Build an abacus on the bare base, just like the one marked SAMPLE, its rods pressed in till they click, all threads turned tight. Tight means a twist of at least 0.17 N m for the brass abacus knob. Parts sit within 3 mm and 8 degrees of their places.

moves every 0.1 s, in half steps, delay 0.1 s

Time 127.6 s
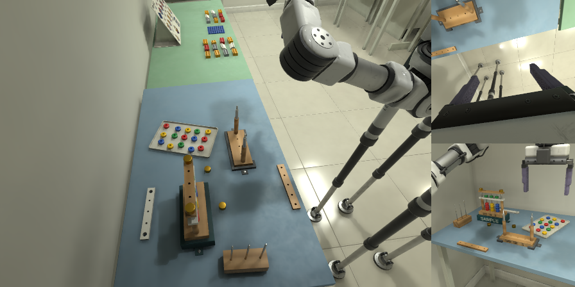C548 R561598450499600499489501599110e545561364

hold
B504498500
B515492500
B530484500
B543477500
B549474500
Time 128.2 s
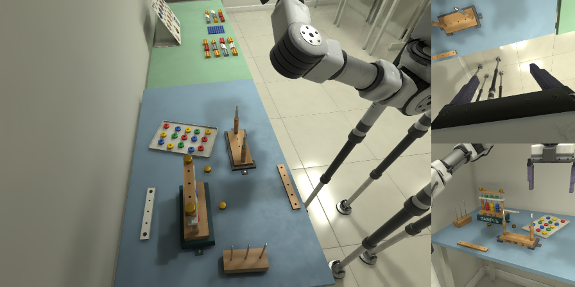C548 R554597453499600499489500599110e539561367

B547474500
B539478500
B527485500
hold
hold
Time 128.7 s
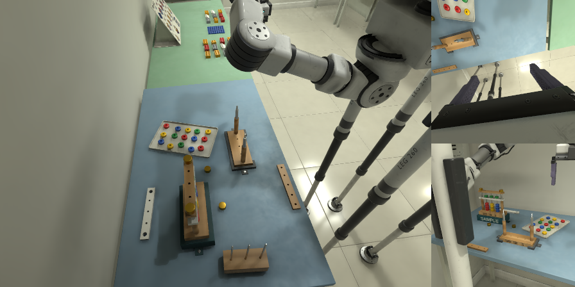C548 R531598462500600499489501599110e517561376

hold
hold
hold
hold
hold
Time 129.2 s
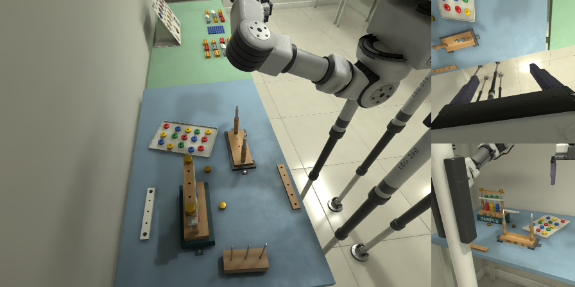C548 R532598462499600499489501599110e517561376

hold
hold
R498508469500496500460
R496514434500494500460
R493518405500490500460
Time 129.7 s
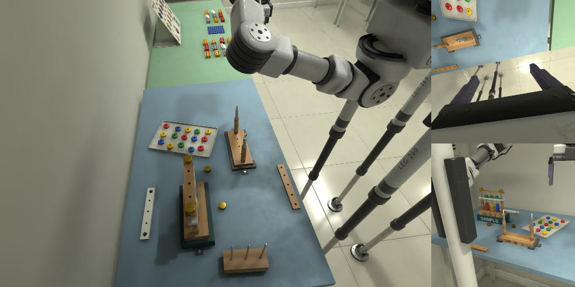C548 R532599458499600499487501599110e516561374

R494520394500488500460
R494524390500488500460
R494524388500488500460e549502376
R493524386499486498465e562498373
R495522386499486498500e568510382
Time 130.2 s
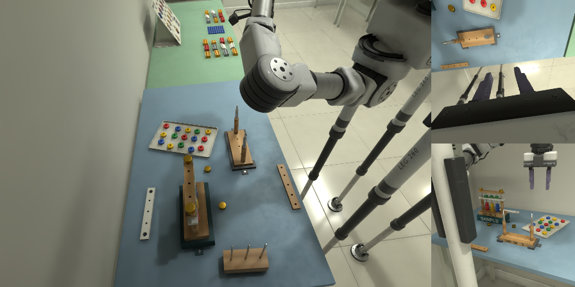C548 R531604430499600500477500597040e523566346

R494524388499486498500e580508386
R492524389498486501500e588510392
R494522388498484501500e591522401
R494522388500484500500e606514409
R492524389500486500500e613514417
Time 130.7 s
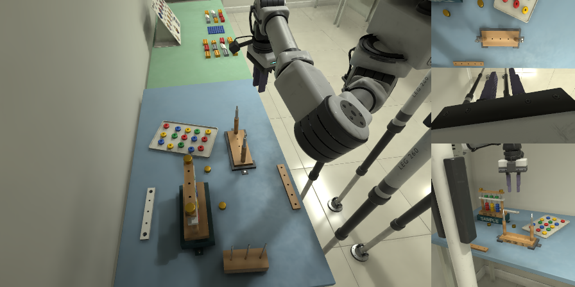C548 R530610401499600500464500593026e544569316

R494524388498486501500e619508428
R494524388499484498500e621508440
R493522386499484498500e615516452
R494522388498484501500e610514464
R494522388498486501500e610502475
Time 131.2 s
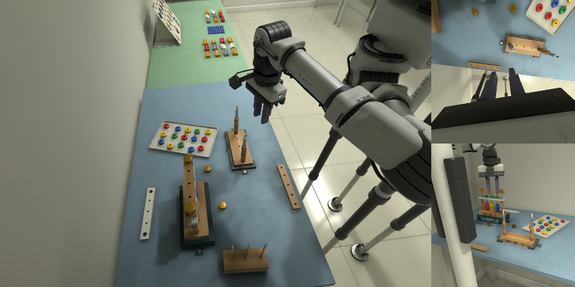C548 R528617371500600500452500588026e575573298

R492522389498486501500e599510481
R491524387500484500500e586526486
R491524387500484500500e573534490
R494522388498486501500
R494522388498486501500
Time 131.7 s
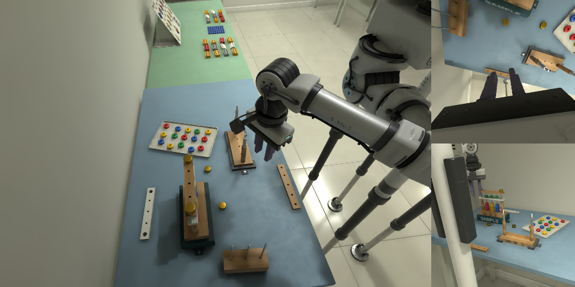C548 R527623342500600501440500580026e599578293

R492524389500486500500
R491524387500486500500
R493524386498486501500
R494522388498488501500
R491526393498488501500
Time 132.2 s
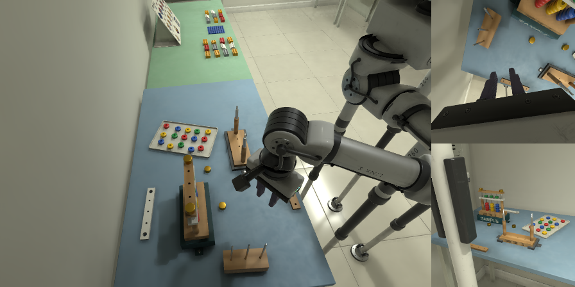C548 R525629313500600501431500572026e611585293

R491530412498490501500
R493532437498492501500
R497520467
R499508490
hold
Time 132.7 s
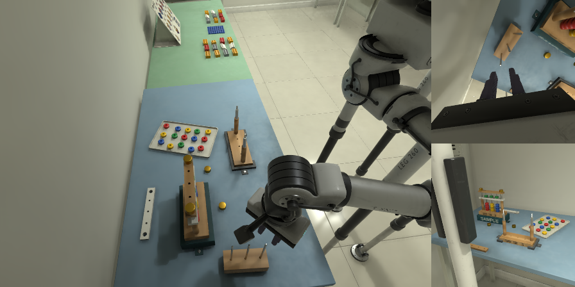C548 R525635296500600500426500568026e614589293

hold
R498500501
R497502499
R498520494
R499542490
R499566492
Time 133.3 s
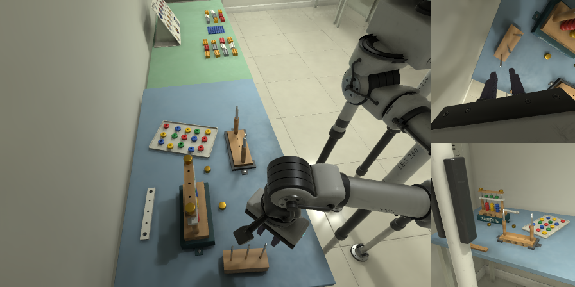C548 R524637295500600500426500568026e614590293

R499576496
R500568500
R500548500
R500526500
hold
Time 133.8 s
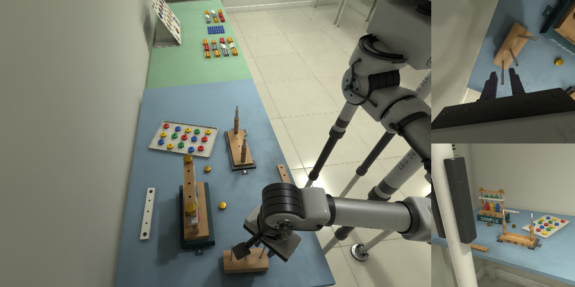C548 R524653294500600500427500568026e614598293

hold
R500498500500500500474
R500500500
hold
hold
hold
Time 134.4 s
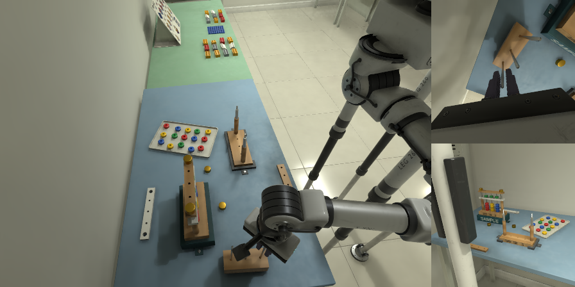C548 R524654294500600500427500568006e614598293

hold
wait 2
R500468500
R500434500
R499408503
R498406511
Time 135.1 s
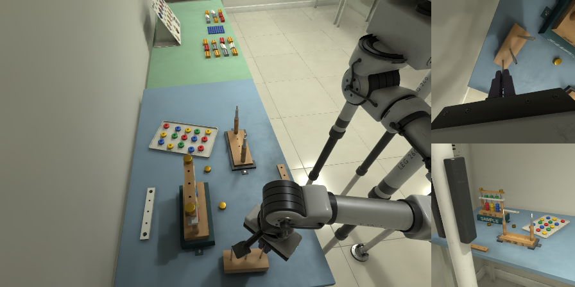C548 R524648294500600500426500568004e614595293

R487426542
R475456576502498499500
R465484596
R461500604500498500500e444500496
R463508608500498500500
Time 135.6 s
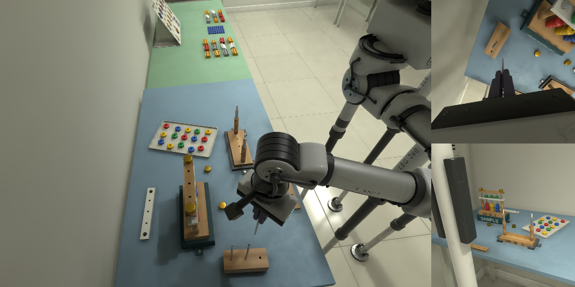C548 R519632307500600500426500567004e607586293

R465508609
R467508608502498499500
R469508608
R472508609502498499500
R479508611
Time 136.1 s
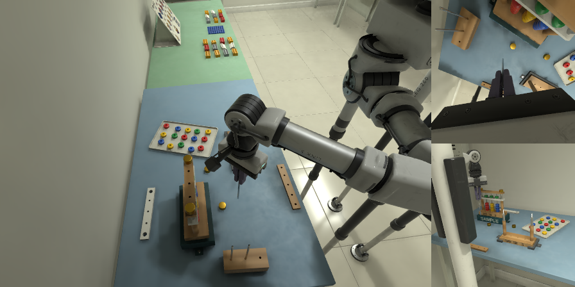C548 R510634335500600500425500566004e589585293

R486508613500498500500
R492508613
R500508612503498501500
R506508612502498499500
R515508611502498499500
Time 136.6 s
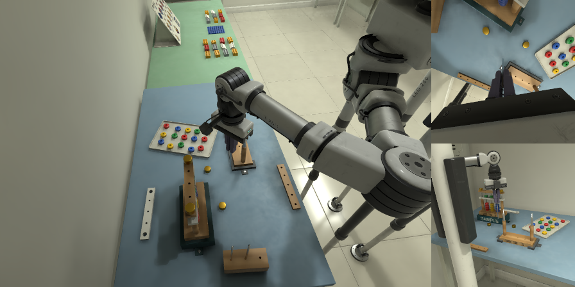C548 R506636364500600500423500564004e568583299

R521508611500498500500e421498542
R527508609500498500500
R529508609502498499500
R529510609502498499500
R528516600
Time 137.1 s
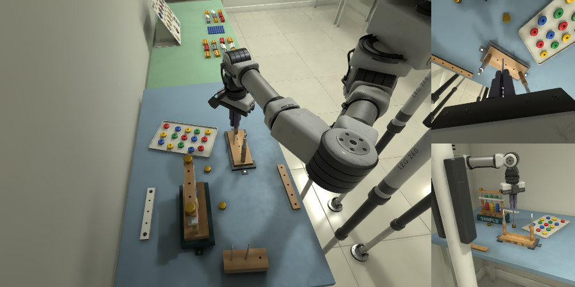C548 R511638393500600500422500563004e547581310

R520528571
R511534539
R502526512
R501510502
R500500500500498500500
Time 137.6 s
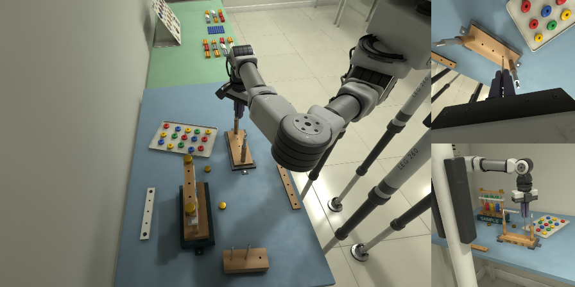C548 R516645409500600500422500562004e535582321

R500498500
hold
hold
R499504498
R500510500
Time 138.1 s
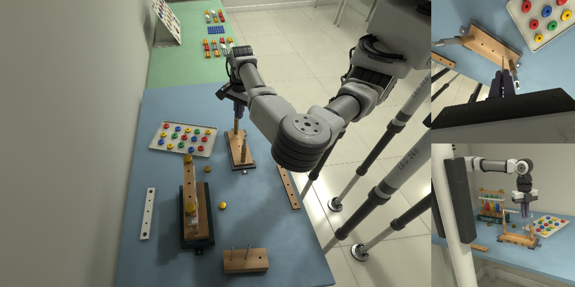C548 R516645409500600500421500562004e535582321

R500512500
R500512500
R501510497
R502510499
R500512500
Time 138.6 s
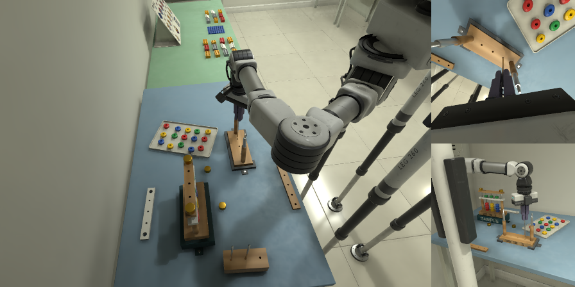C548 R516648409500600500421500562004e535584321

R498512501
R498510501
R500510500
R502512499
R500512500
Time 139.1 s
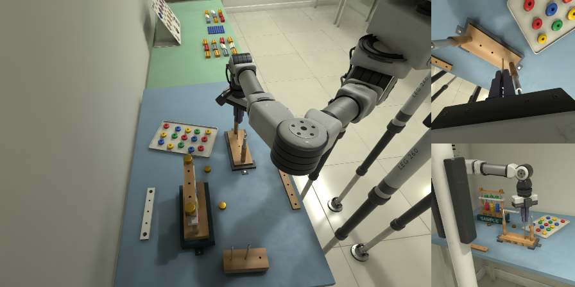C548 R516651409500600500421500562004e535585321

R500512500
R500510500
R500510500
R500510500
R500512500
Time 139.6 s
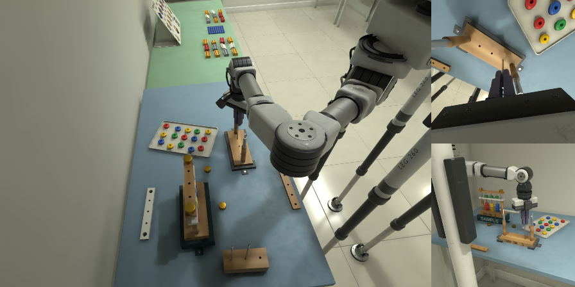C548 R516653409500600500421500562004e535586321

R500516500
R500520500
R498502501
R499500498
hold
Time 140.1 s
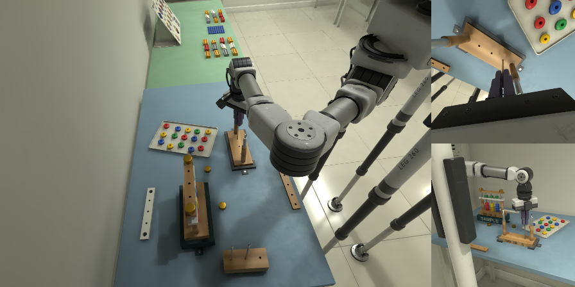C548 R516654409500600500421500562004e535586321

hold
hold
hold
R500500500500500500514
hold
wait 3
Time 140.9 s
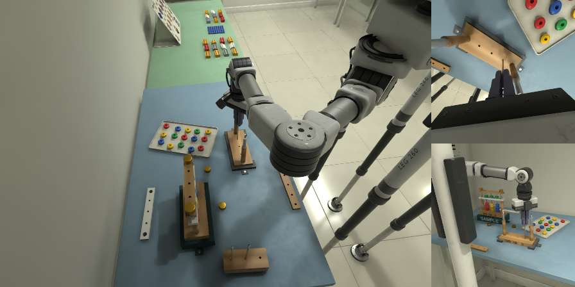C548 R516654409500600500421500562004e535586321

hold
R500498500
R500474500
R500442500
R501420489
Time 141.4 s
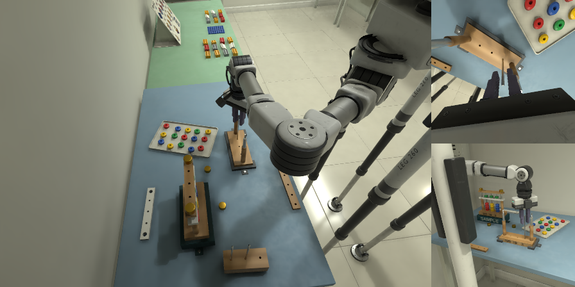C548 R516650409500600500422500562018e535585321

R500414475500500500508
R499434441500502500500
R497462410
R497486391500502500500
R497496385500502500500
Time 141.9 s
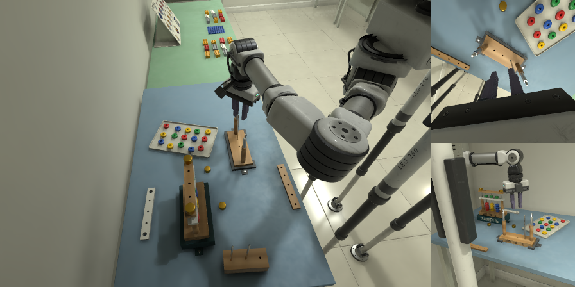C548 R515634395500600500422500563026e546578312

R499498384500502500500
R497500385500502500500
R497500385
R497500385498502501500
R497498385498502501500
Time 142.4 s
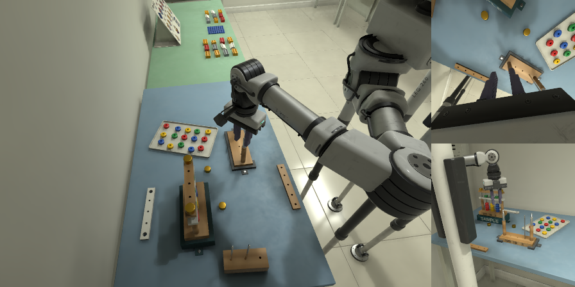C548 R515634365500600501423499564026e572583297

R497498387
R497498385498502501500
R497500385498504501500
R497500385
R497500385
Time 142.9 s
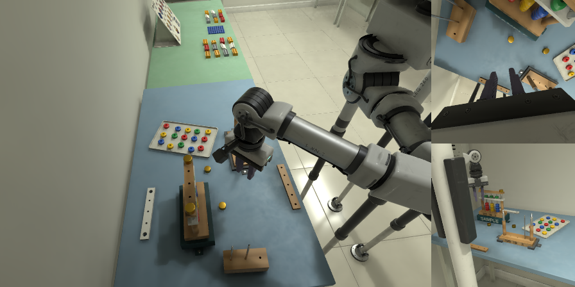C548 R515634335500600501425499566026e592586293

R497498385498502501500
R497500385
R497504387
R498510389498502501500
R496522408
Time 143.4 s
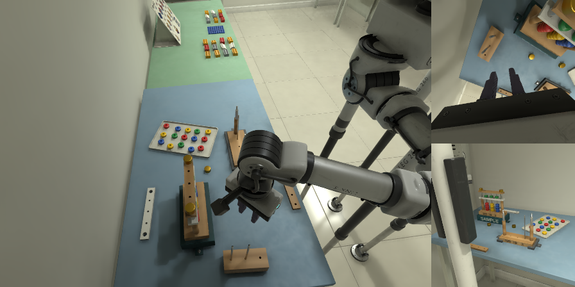C548 R514634305500600501426500567026e602588292

R498534437
R498530469
R499514490
hold
R500500500500500500500
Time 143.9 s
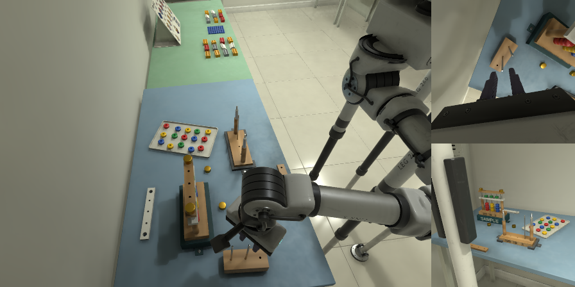C548 R514640294500600500426500568026e604591292

hold
R500502500
R500526500
R499558498
R499574498
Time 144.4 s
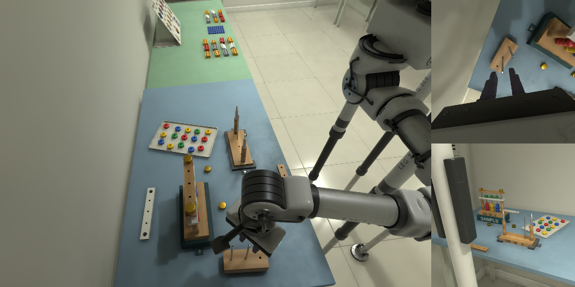C548 R514643294500600500426500568026e604592292

R499572498e503540501
R502546499e501534502
R500520500e503518501
hold
R500500500500500500474
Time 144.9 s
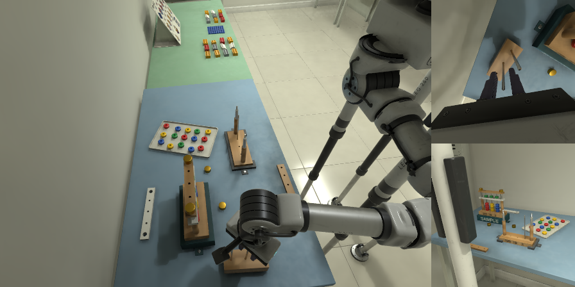C548 R514655293500600501426500568026e604600292

hold
hold
R500500500
hold
hold
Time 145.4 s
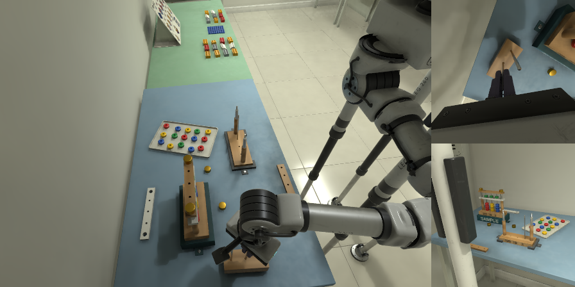C548 R514655293500600501426500568004e604600292

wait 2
R500468500
R500432500
R499406504
R499406515
R493430549
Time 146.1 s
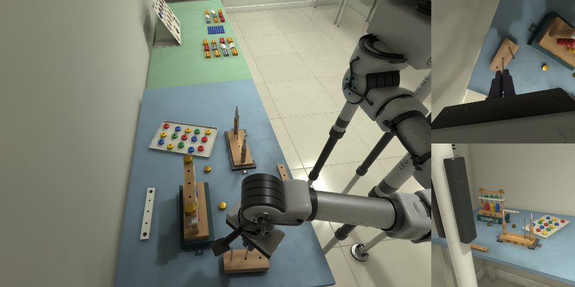C548 R514641294500600500426500568004e604594292

R485460585
R482490608500498500500
R479504613
R480512615502498499500
R482512616502498499500
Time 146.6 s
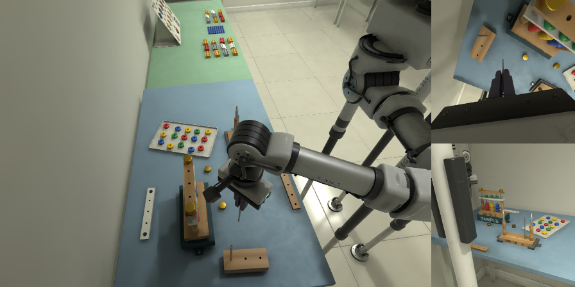C548 R510635317500600500426500567004e597588292

R482512616
R480512615500498500500e426502513
R482512614e421502516
R484512615502498499500e419502521
R488512614502496499500e418498526
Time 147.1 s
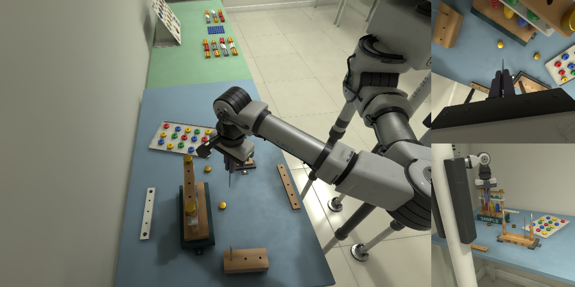C548 R505638347500600500424500566004e580588295

R491512615e415498531
R497512615500498500500e415502535
R506512616e418502538
R522512613502498499500
R536512606
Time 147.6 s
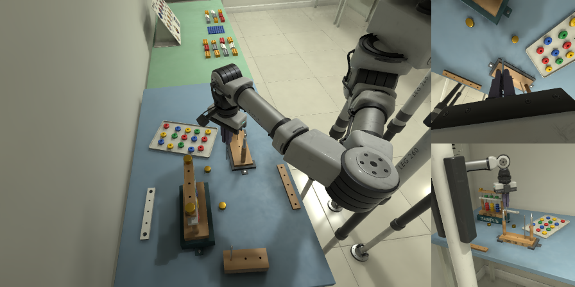C548 R504641377500600500423500564004e558588303

R554514598500498500500
R565518586500498500500
R552528558
R529536530
R510526511
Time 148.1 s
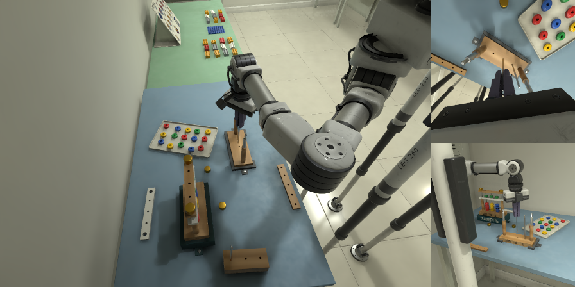C548 R516646398500600500422500563004e544587312

hold
R500500500
hold
hold
R499504498
R499508498
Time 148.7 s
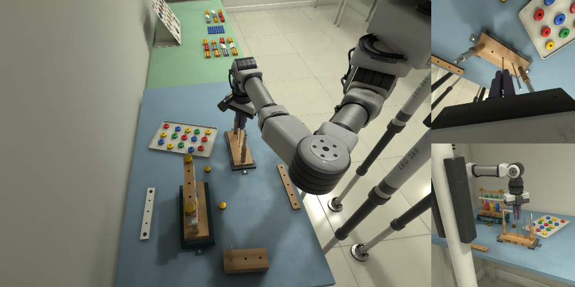C548 R517649399500600500422500563004e543589313

R499512498
R499512498
R500512500
R500510500
R500510500
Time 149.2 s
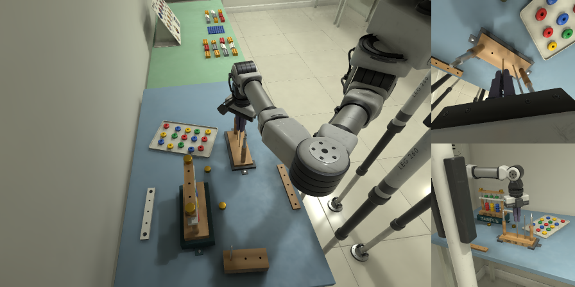C548 R517652399500600500422500563004e544590312

R500510500
R500512500
R500512500
R500510500
R500510500
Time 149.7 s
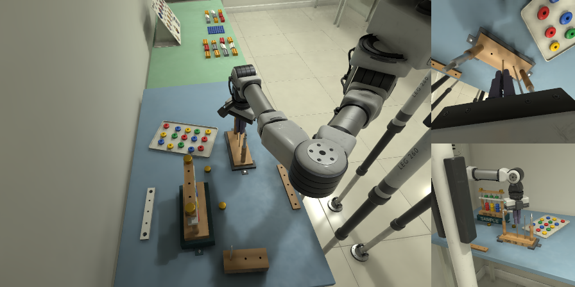C548 R517654399500600500422500563004e544592312

R500514500
R500518500
R500522500
R500500500
R500500500
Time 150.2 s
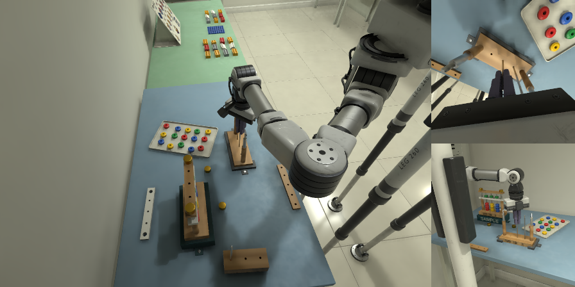C548 R517655399500600500422500563004e543592313

hold
hold
hold
hold
R502500499500500500514
hold
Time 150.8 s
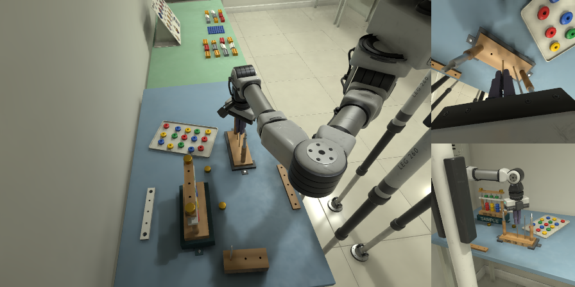C548 R517655399500600500422500563004e543592312

hold
hold
R500490500
R500460500
R499432496
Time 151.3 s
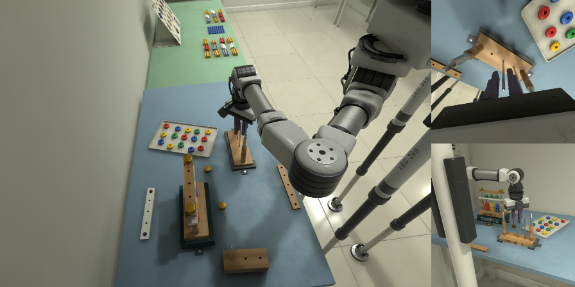C548 R517654399500600500422500563018e543591312

R497414486
R495418466500500500508
R491444431
R487472399500502500500
R484492385
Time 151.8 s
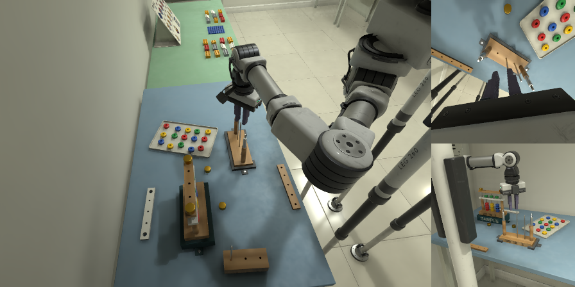C548 R516636391500600500422500563018e551583308

R485500382500502500500
R486504384500502500500
R484502385500502500500
R484502385
R483504383498502501500
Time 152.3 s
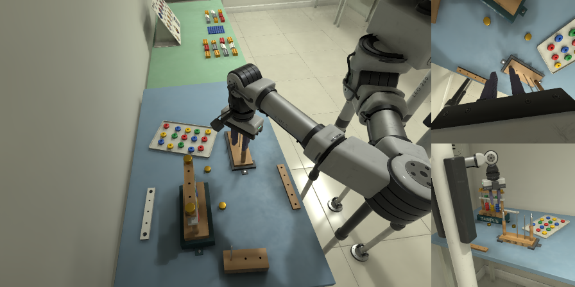C548 R513635361500600501423499564026e575587296

R485504382498502501500e561518486
R486502384498502501500
R484502385500502500500
R484504385500502500500
R483502383498502501500
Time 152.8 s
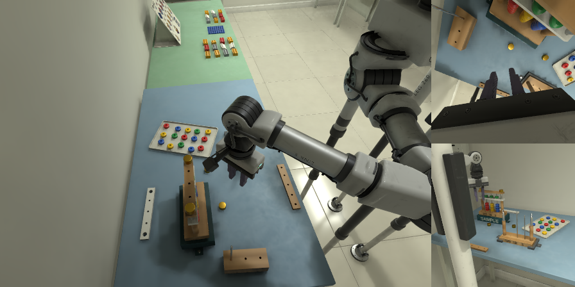C548 R509636331500600501425500566026e590590293

R484502385498502501500
R484502385498502501500
R486508391498502501500
R489516411
R489520438
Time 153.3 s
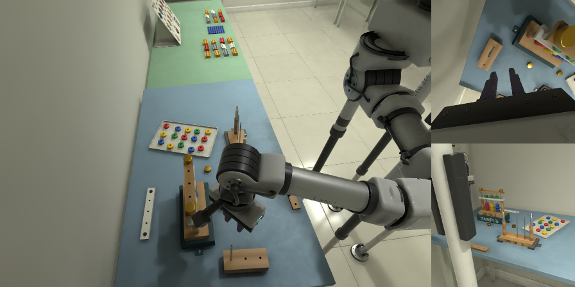C548 R505637301501600501426500567026e594590292

R494514470
hold
R500500500
hold
R498510501
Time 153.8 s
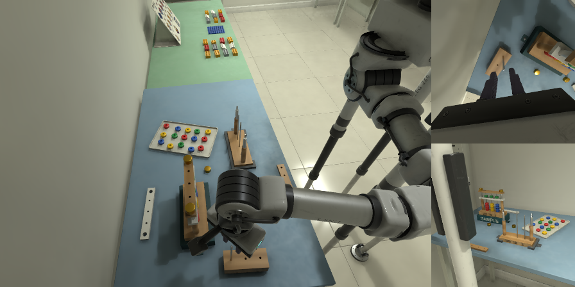C548 R505640293500600500426500567026e594591292

R498540501
R498566501e498542501
R499574498e503546501
R500562500
R500532500
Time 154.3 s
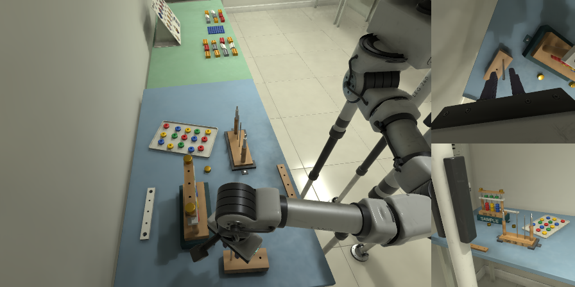C548 R504651293501600501426500567026e594598292

R500512500
hold
R500500500500500500474
hold
R500500500
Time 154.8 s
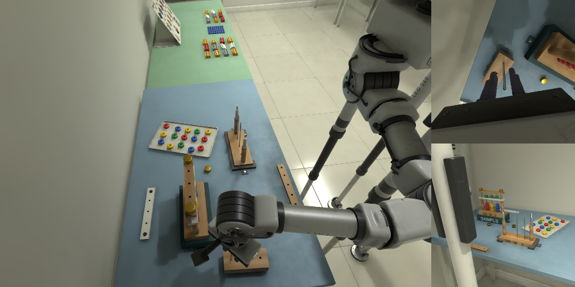C548 R504655293500600500426500567026e594600293

hold
hold
hold
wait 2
R500470500
R500436500
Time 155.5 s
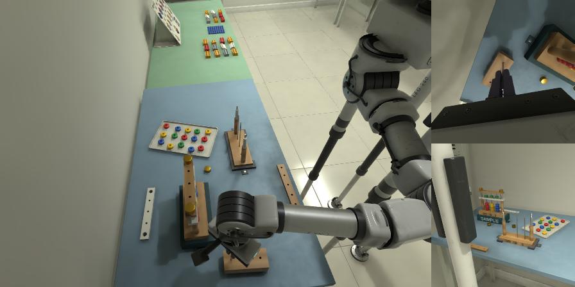C548 R504655293500600501426500567004e594600293

R501406502
R501398508
R498412537
R495434567e489450504
R494466593e483450506
